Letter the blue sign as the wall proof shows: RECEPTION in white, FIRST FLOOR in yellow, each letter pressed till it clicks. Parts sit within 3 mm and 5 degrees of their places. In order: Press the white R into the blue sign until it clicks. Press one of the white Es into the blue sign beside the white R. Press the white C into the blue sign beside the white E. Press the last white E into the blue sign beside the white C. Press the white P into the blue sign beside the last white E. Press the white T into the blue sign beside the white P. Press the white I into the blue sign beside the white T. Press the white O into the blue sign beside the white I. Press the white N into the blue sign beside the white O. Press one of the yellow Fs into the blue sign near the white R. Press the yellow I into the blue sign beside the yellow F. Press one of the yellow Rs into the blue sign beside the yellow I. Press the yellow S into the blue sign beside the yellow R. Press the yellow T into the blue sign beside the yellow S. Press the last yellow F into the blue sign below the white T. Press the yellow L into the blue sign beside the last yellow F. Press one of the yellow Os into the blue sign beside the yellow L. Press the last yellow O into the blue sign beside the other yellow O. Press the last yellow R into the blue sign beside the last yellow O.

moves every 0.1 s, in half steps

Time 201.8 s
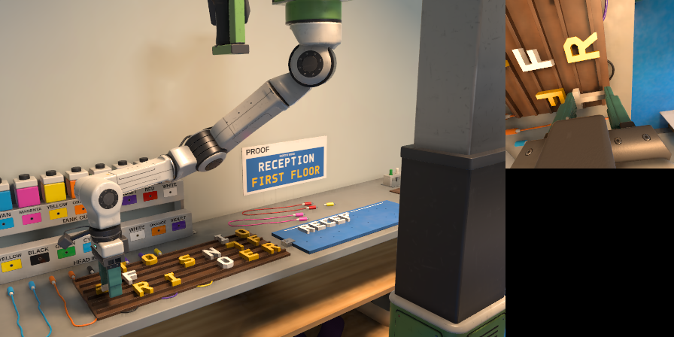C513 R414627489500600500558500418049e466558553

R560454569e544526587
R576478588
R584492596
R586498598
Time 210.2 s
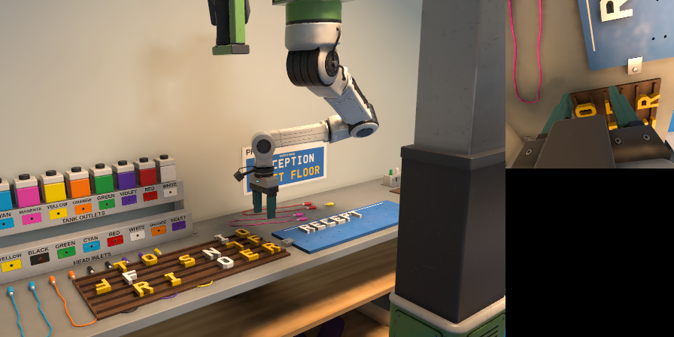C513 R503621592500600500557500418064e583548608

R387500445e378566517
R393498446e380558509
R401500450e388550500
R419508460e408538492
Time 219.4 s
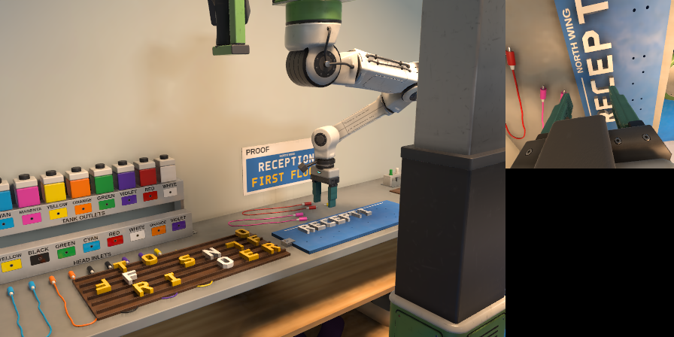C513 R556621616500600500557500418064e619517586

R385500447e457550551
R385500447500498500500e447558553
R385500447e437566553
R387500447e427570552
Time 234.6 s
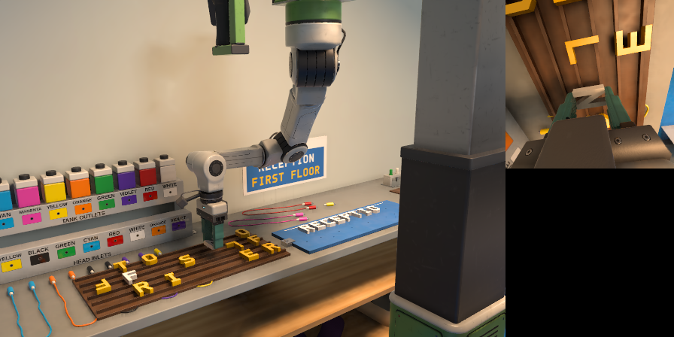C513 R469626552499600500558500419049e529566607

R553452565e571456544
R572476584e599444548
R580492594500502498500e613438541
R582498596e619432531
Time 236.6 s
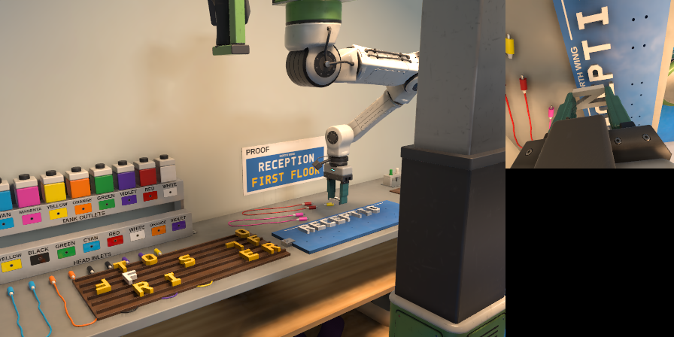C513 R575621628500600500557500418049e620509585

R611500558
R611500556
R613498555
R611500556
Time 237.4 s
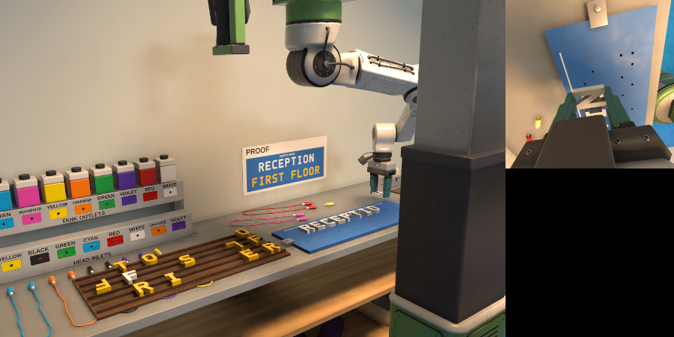C513 R618624649499600499556500417049e621517581

R518540512
R504528502
R498516498
hold
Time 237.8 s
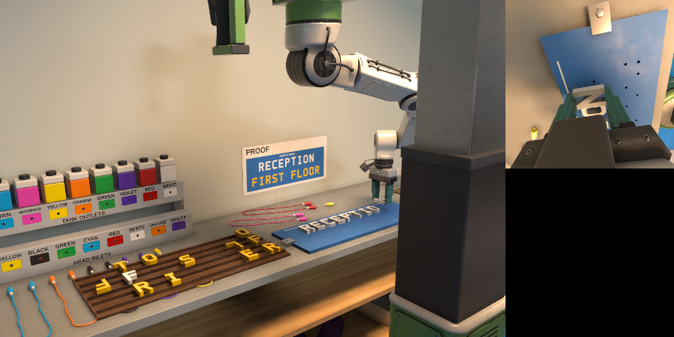C513 R619630650500600500556500417049e619523583

R500500500
hold
R500500500
R500510500
R500518500
R498520500
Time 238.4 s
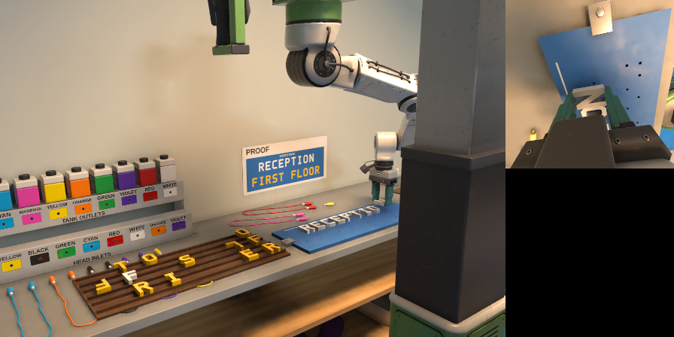C513 R619632650500600500556500417049e618525583

R500514500
R502512500
R500512500
R498514500
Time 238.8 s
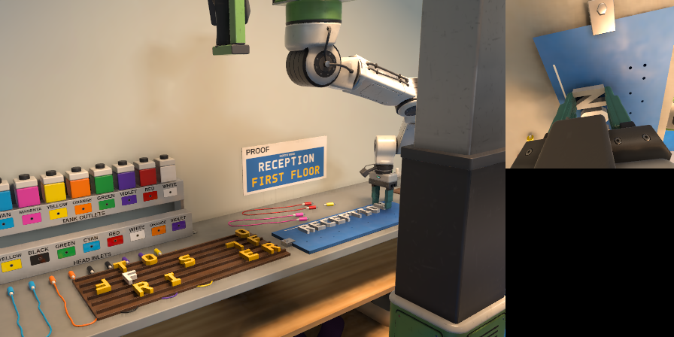C513 R619635650500600500556500417049e617527584

R500516500
R500520500
R500528498
R500532498
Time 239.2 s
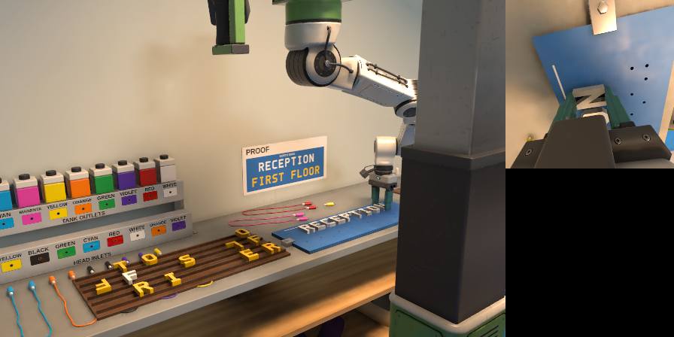C513 R619636650499600500556500417049e616528584

hold
R500516500
R500500500
R500496498
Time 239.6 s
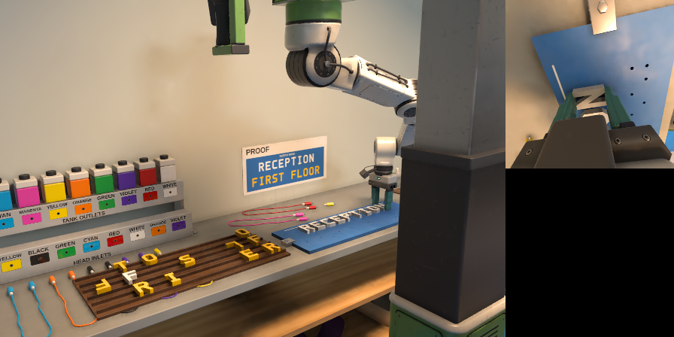C513 R619636650500600500556500417049e617528584

hold
hold
R500496500500500500515
hold
hold
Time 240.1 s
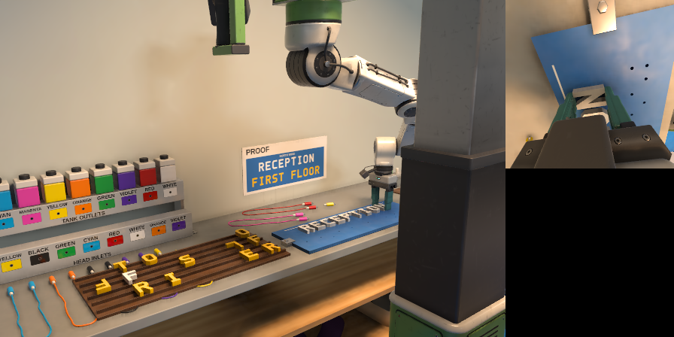C513 R619636650500600500556500417054e617528584

hold
hold
hold
R500498500
R500486500
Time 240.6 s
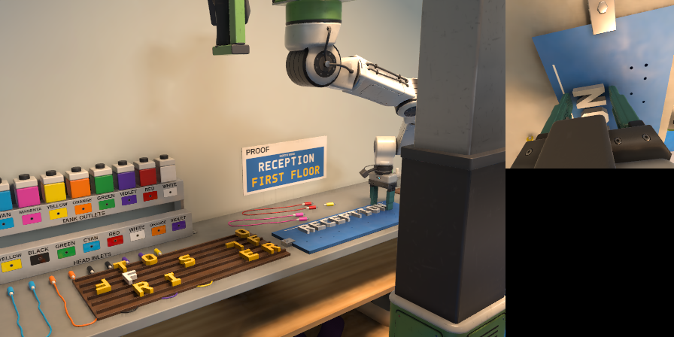C513 R619635650500600500556500417064e617527584

R500470500
R500452498
R500442500
R500446500
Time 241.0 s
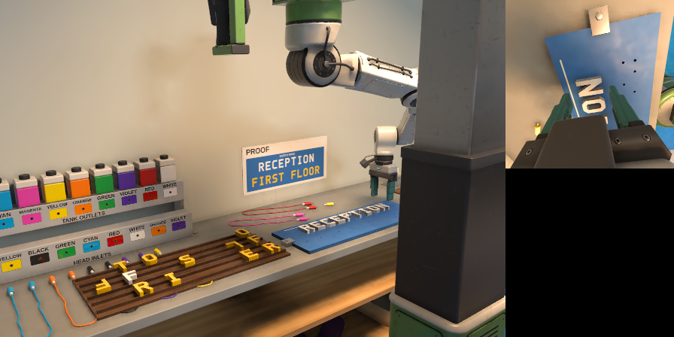C513 R619625650500600500556500417064e620520582

R500462500
R500480500
hold
hold
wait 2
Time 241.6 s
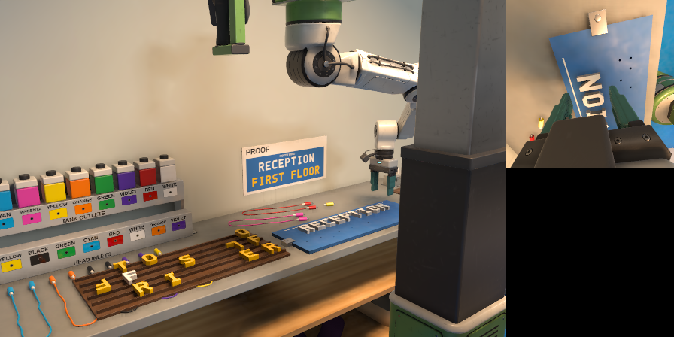C513 R619621650500600500556500417064e621516581

hold
hold
R500500500
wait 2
B500504500
B500514500
B500527500
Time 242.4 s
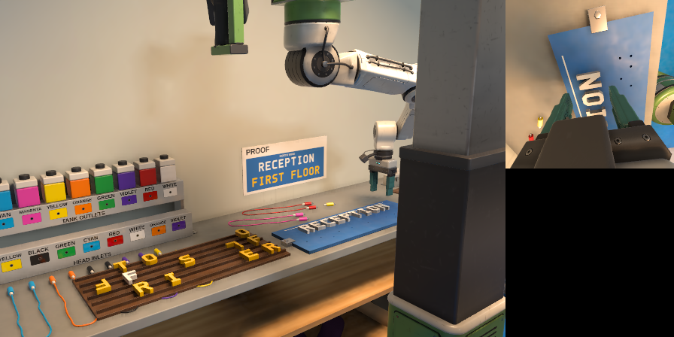C513 R617621649499600500556500417064e619517580

B501539501
B501547501
B500550501
B500547501
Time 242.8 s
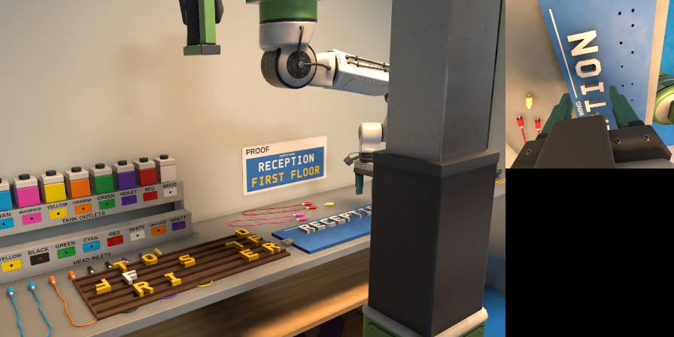C513 R600621638500600500556500417064e602517569

B501540501
B501529500
B500516500
hold
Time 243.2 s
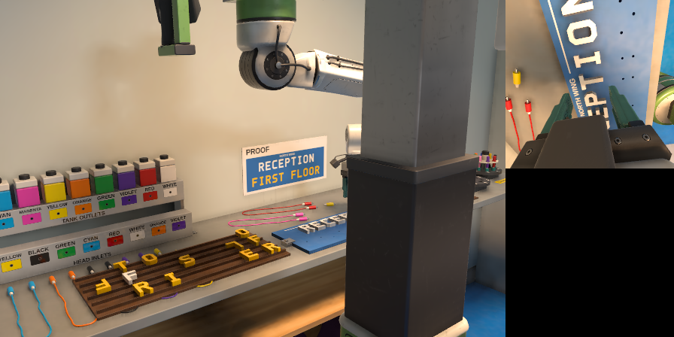C513 R588621631500600500556500417064e591516562

hold
hold
hold
R484498492
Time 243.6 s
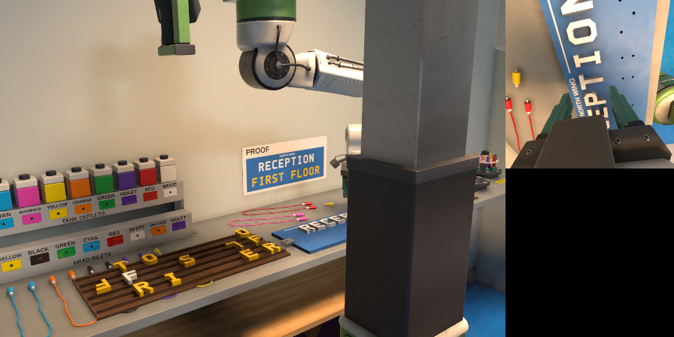C513 R588621631500600500556500417064e591517562

R466498483
R441498469
R417500456
R399500446
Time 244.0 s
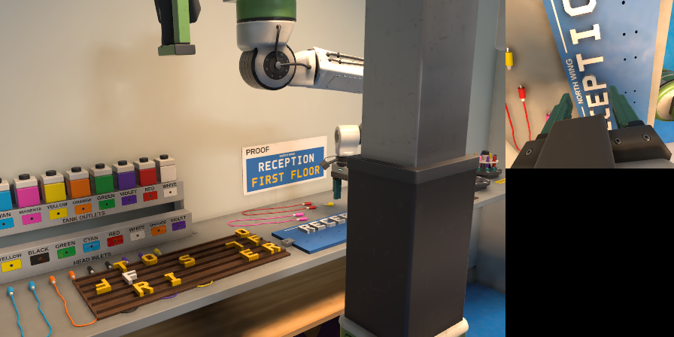C513 R576621624500600500556500417064e592512560

R389500442e504492494
R387500443e502502496
R385500443e494502512
R387498443e489500524
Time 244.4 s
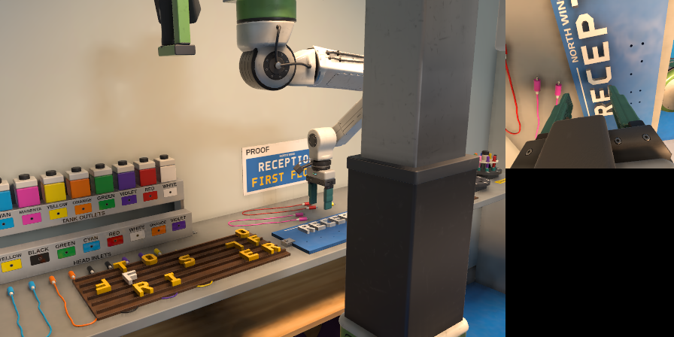C513 R552621612500600500556501417064e592511561

R387498441e483510530
R385500441e477518539
R385500443500498500500e471526545
R385500443e467534547
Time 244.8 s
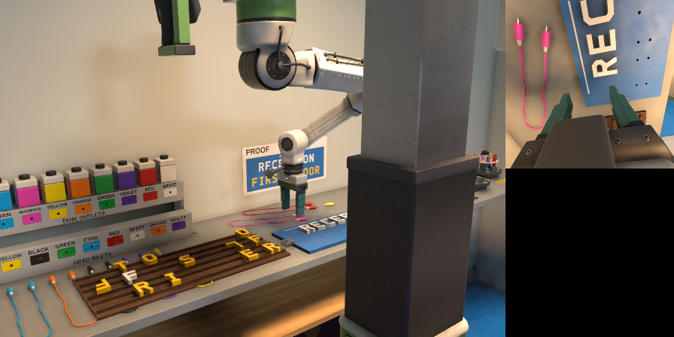C513 R527621599500600500557500418064e587514569

R387498443e457546549
R387500443e451556549
R387500441e439564551
R385500441e429568554
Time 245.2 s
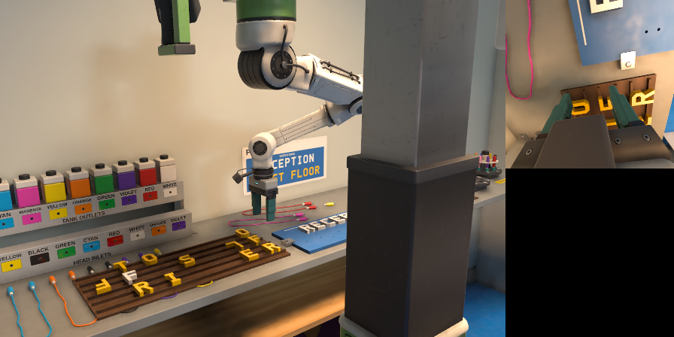C513 R502621586500600500557500418064e577526580

R385500443e417572552
R387498441e407576546
R389498438e399576540
R392500430e393574532
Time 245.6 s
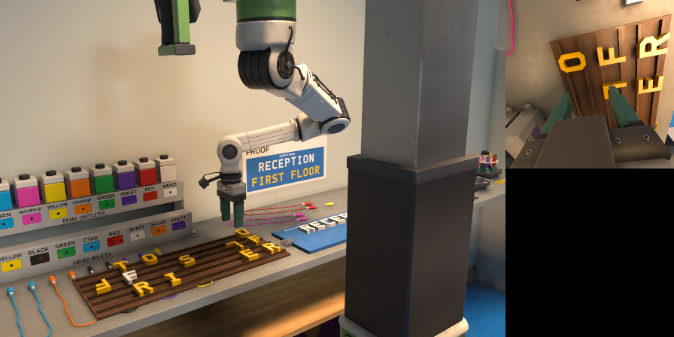C513 R478621573500600500557500418064e557542590

R398500422e383564529
R404498416
R406500412
R406500412e378566485
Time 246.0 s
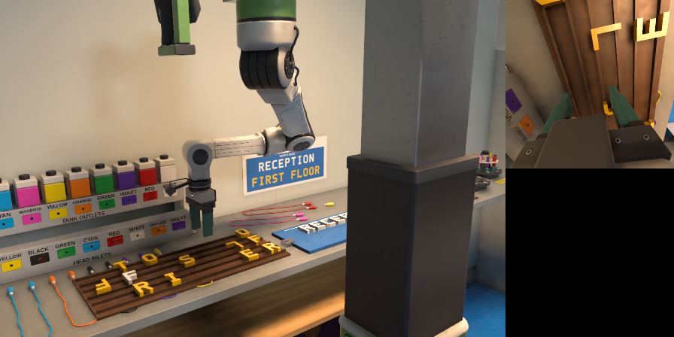C513 R456621555500600500557500418064e530556593

R408500412500498500500e379564471
R408498410e379558461
R408498410e381552453
R408500412500500502500e383542445
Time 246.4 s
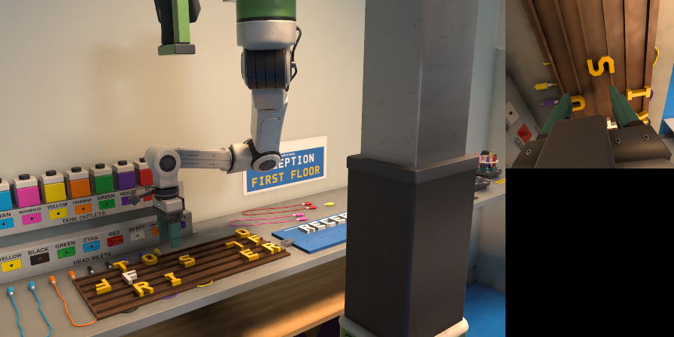C513 R436620536501600500558500418064e503569585

R408500412e387532441
R406500412e389522436
R408500412e389508438
R412500418e383478459
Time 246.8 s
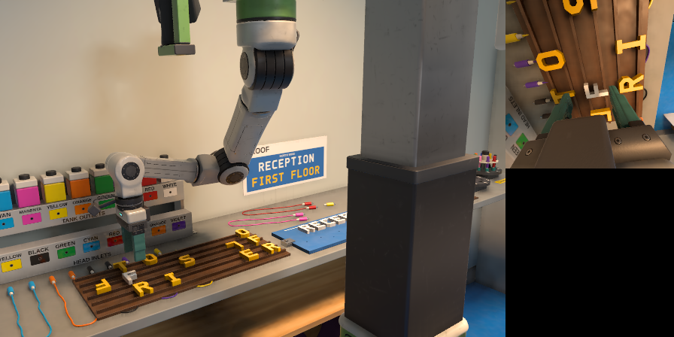C513 R417621516501600500557500418064e478574571

R418500426e381452477
R435514443e408454482
R455528463498498502500e448478479
R478530484
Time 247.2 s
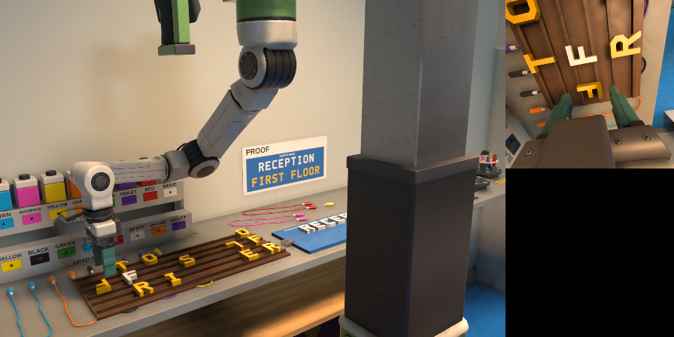C513 R404624503501600500558500418064e458566565

R492526496
R498516500
hold
hold
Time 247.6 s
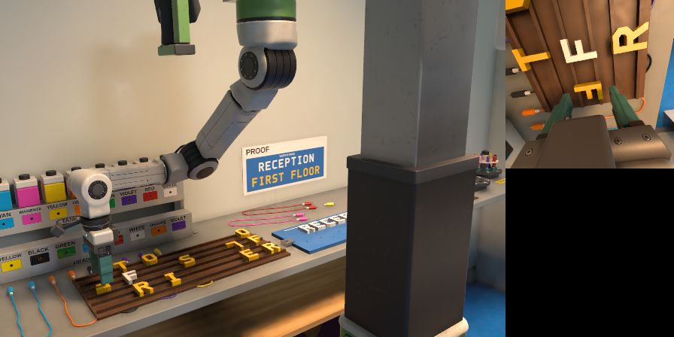C513 R402628503500600500558500419064e458567564

R500498502
hold
hold
R500508502
R498518502
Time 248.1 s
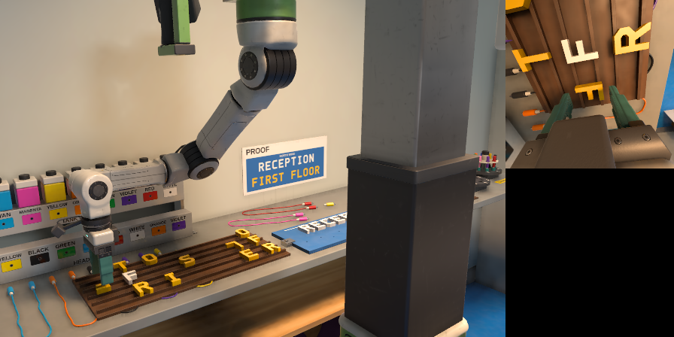C513 R402629503500600500558500419064e459567564

R498524502
R500526502
R502520502
R500514500500502500460
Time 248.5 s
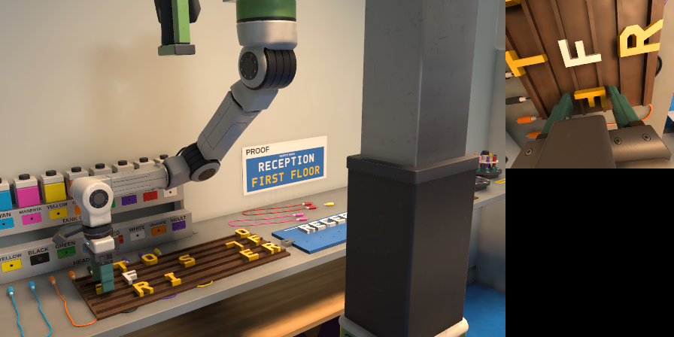C513 R402634504500600500558500419064e460568563

R500506500500502500460
R500500498500500500460
hold
R500500500500500500460
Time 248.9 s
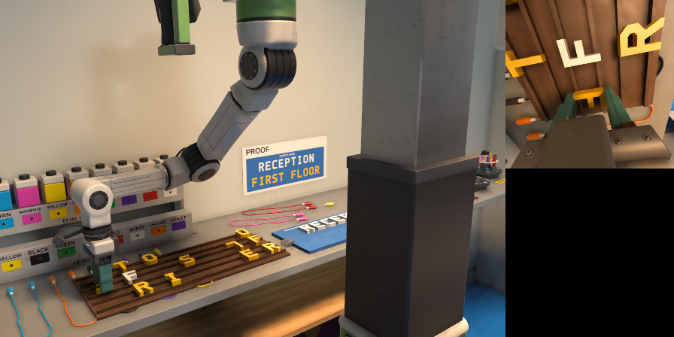C513 R402634503500600500558500418049e460568563

R502500500500500500460
R502498500500500500490
R502482500500500500490
R504464504500502500490
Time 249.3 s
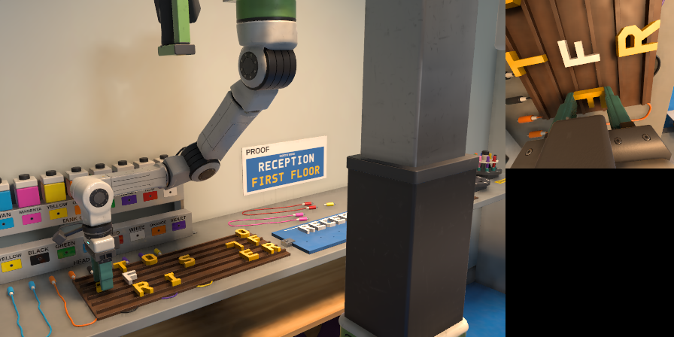C513 R403632503500600500558500418049e460568564

R516448518500514500500
R535440535502530500500
R561452559500548500500e557496557
R580474576500560500500e576486576
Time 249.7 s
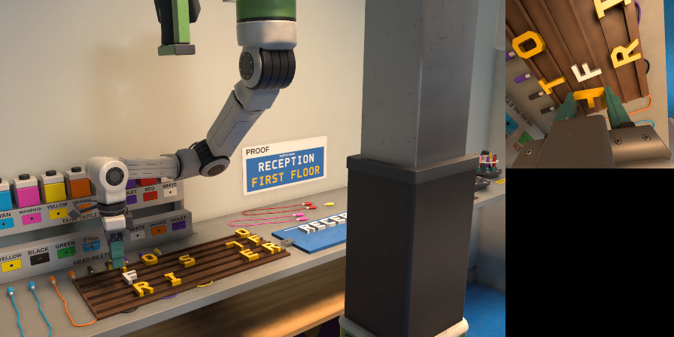C513 R412621513499600500534500406049e467567572

R590490586500566498500e600494572
R592498586500568498500e617504555
R592502586500568498500e617490555
R592502586500566498500e621482547
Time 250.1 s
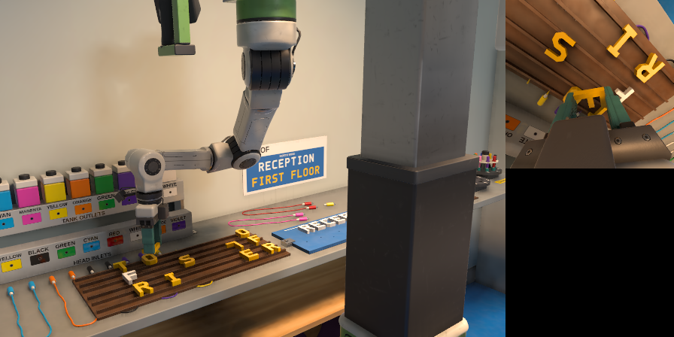C513 R431621532499600500484500401049e490565586

R592500586500566498500e635488529
R592500586500568498500e642490513
R592502588500568498500e644486501
R592502588500568498500e642480491
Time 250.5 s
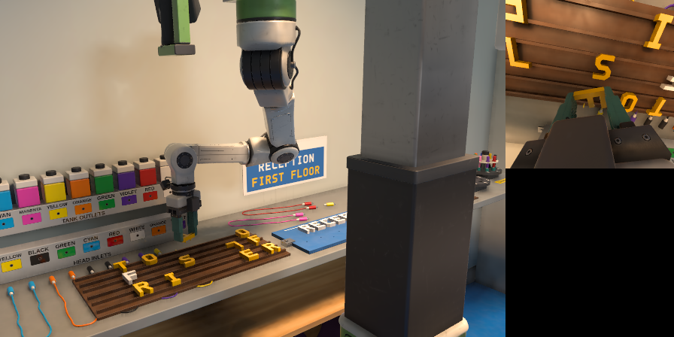C513 R451621550499600500439500421049e521562590

R592500586500566498500e638476479
R592500584500566500500e631472467
R594500582500566500500e625472455
R596500578500566498500e617474443
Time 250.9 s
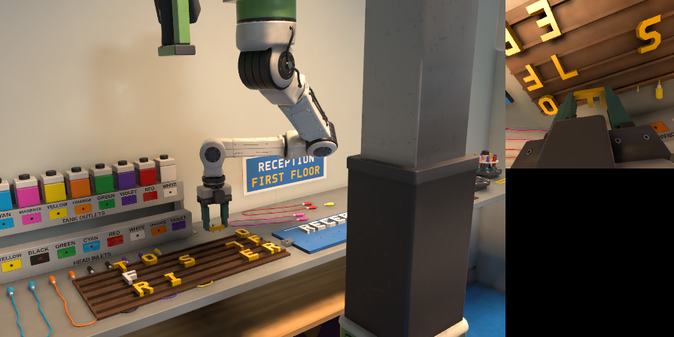C513 R471621569499600500408499461049e550557583

R602500568500566498500
R609500558500566500500
R615500543500566500500
R621498531500566500500e590472396
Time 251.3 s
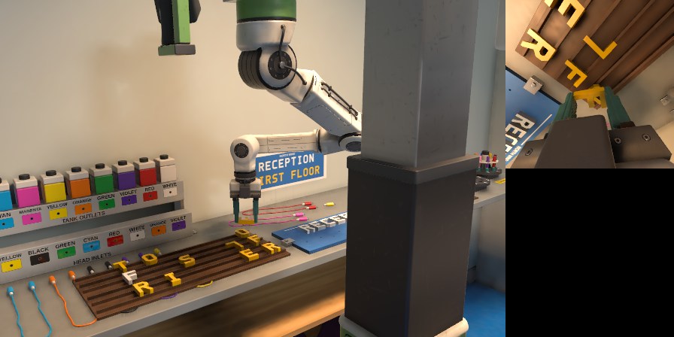C513 R495621580500600500400500510049e573550567

R622500517500566498500e581474384
R624500503500566498500e569472378
R622500489500566500500
R620500477500566500500
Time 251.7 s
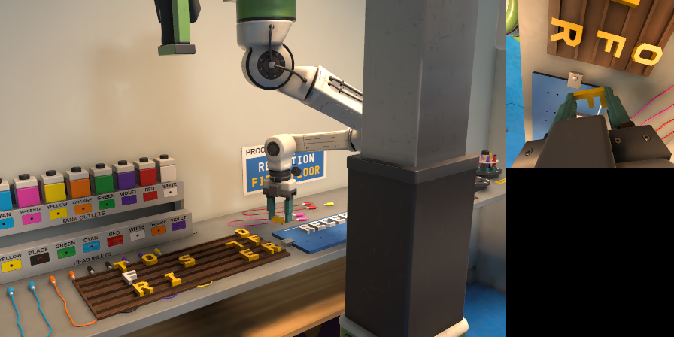C513 R522621580499600500417499556049e589544540

R611502468500562498500
R599506464500556498500
R573522470500538500500
R544538481500520500500e495508446
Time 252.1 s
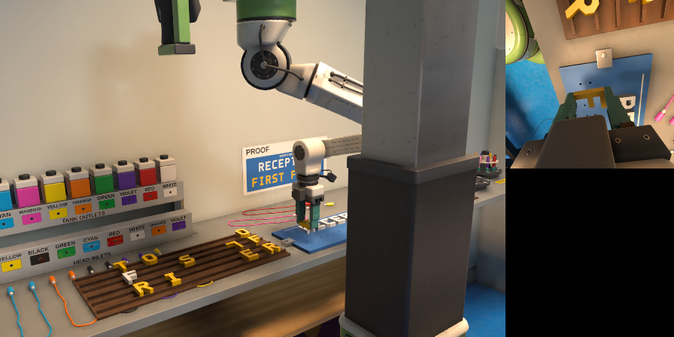C513 R540624573500600500442500581049e593539516

R520540492
R506528498500502500500
R500514500
hold
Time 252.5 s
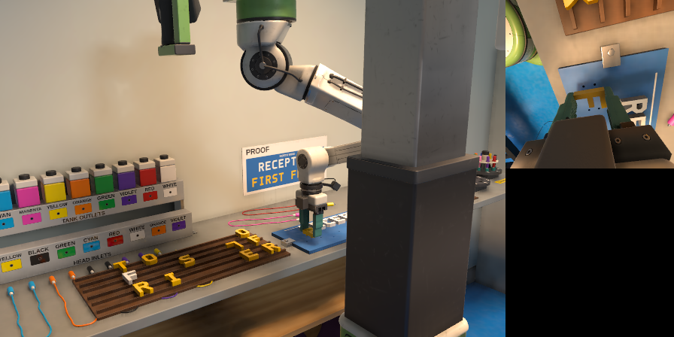C513 R542630573500600500444500583049e592541513

R500500500
hold
R500502500
R500510500
R500518502
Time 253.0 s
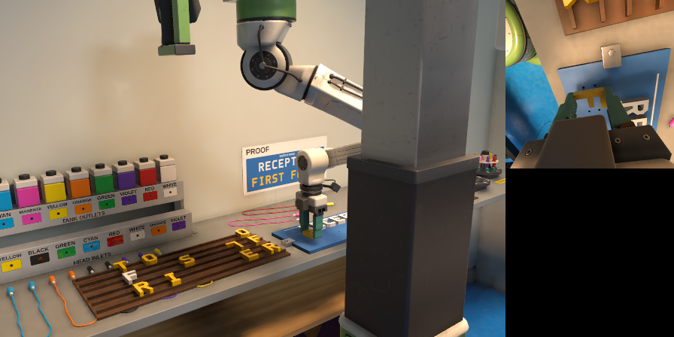C513 R542631573500600500444500583049e592542514

R500518502
R500514500
R500512500
R500512500
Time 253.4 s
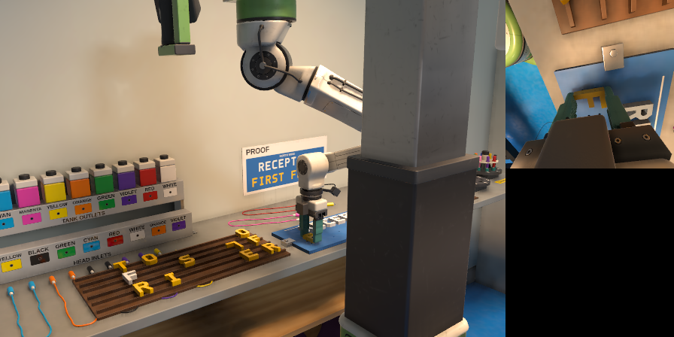C513 R542635573500600500444500583049e591543514

R500514500
R500516500
R500518500
R500524500
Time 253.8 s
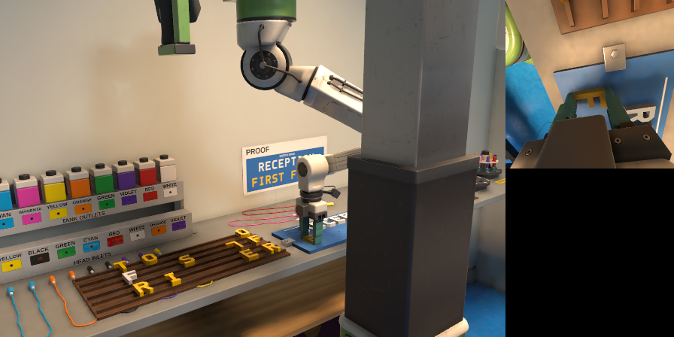C513 R542636573500600500444500583049e591544514

R500526500
hold
R500514500
R500500500
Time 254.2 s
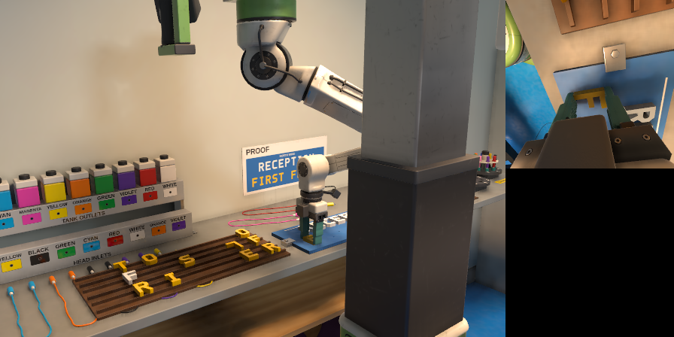C513 R542636573499600500444500583049e591544514

R500498500
hold
hold
R498496500500500500515
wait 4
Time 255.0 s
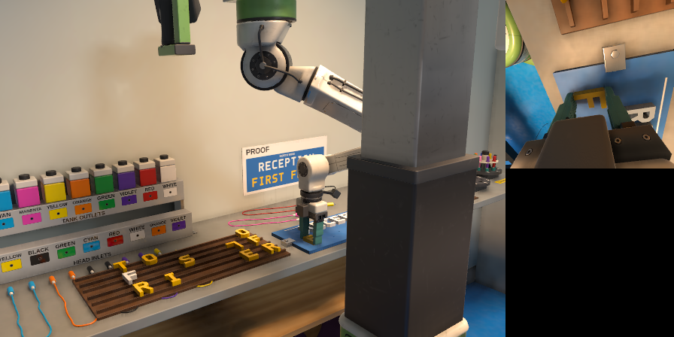C513 R542636573499600500444499583055e591544514

R502498500
hold
hold
R500492500
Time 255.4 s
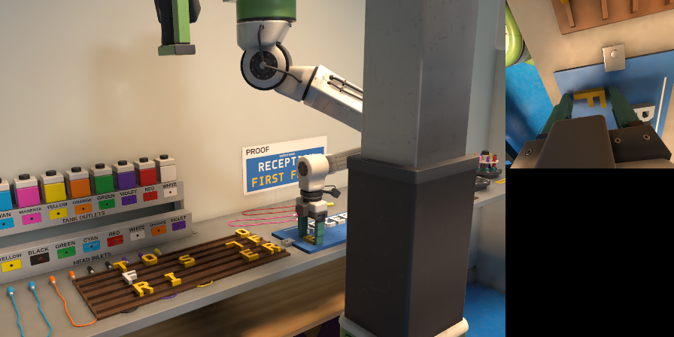C513 R542635573499600500444500583064e591544514

R498476500
R488456506500492500500e508486508
R470440513500476500500
R446442521500458500500
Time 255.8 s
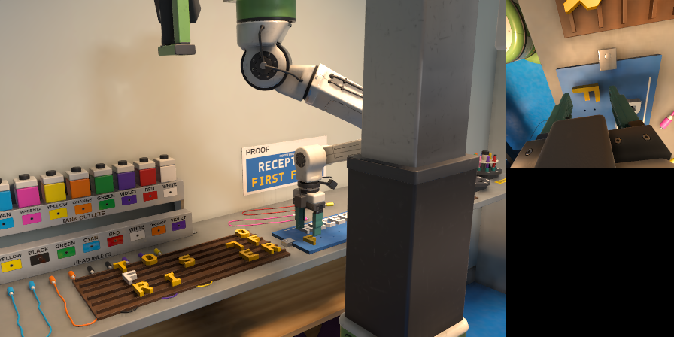C513 R539627574499600500437499578064e593540517

R425460530500444500500
R411478532500436500500
R403492526500434500500
R400498518500434500500e461522615
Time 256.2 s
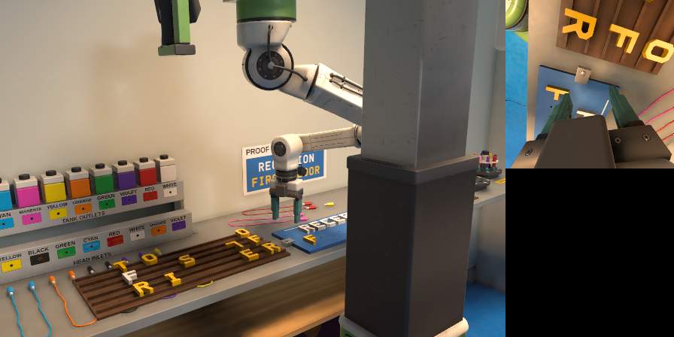C513 R521621580500600500409500542064e591540541

R400500512502434500500
R400500502502436500500
R398500492500436500500
R400500482500436500500
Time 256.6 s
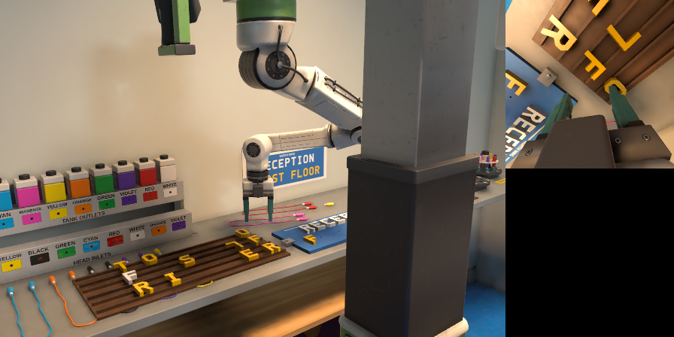C513 R499621581500600500400500494064e578544565

R403498474500434500500e422518588
R405498464500434500500e416522578
R409500456500436500500
R413500448500436502500
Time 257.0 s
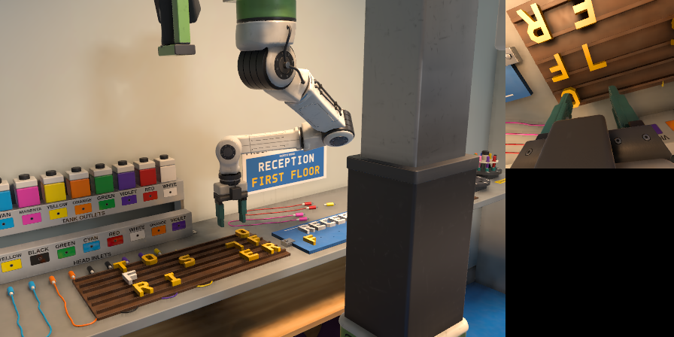C513 R478621573500600500415500447064e559549583

R419500442500436502500
R425498434500434500500
R430498428500434500500e391518538
R436500421500436500500e393520526
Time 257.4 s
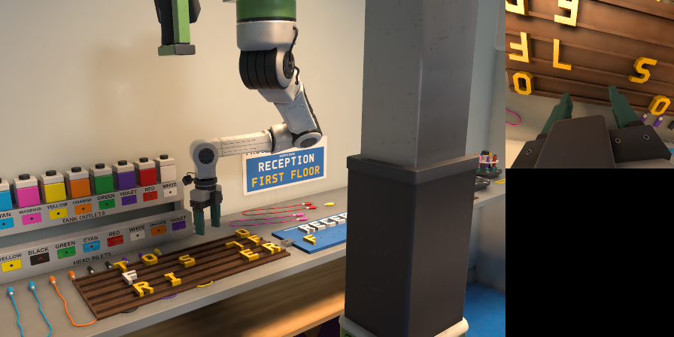C513 R461621559500600500451500413064e536552594

R444500415500436500500e390520518
R452500411500436500500e390518510
R460498407500434502500e390516502
R470498405500434500500e390516492
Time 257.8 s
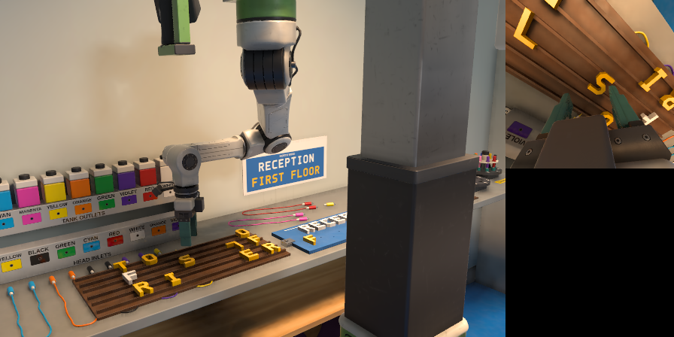C513 R452621543500600500491500400064e511556596

R476500403500436500500
R480500400498438500500
R482500402498438500500
R484508418500448500500
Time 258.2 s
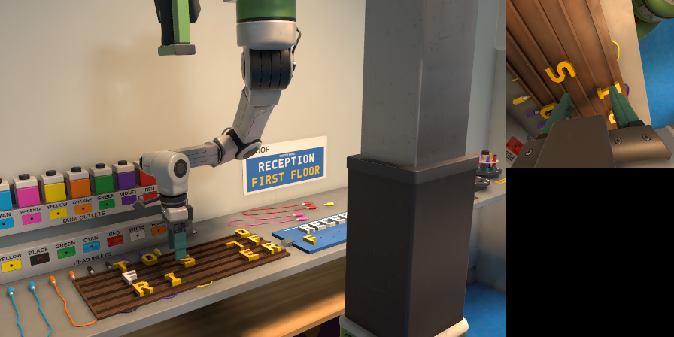C513 R446621519500600500544500410064e487559591

R491526440500468500500
R495534464500486500500
R498530484e500516486
R498520498
